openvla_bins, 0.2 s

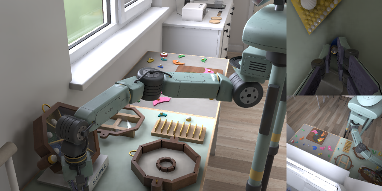R -192 311 1000, 0 89 45, -95 14 -27, 10. Base. Camera 756, 0 -89 -45

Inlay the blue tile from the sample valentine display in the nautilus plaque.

128 115 122 128 128 128 0 128 128 128
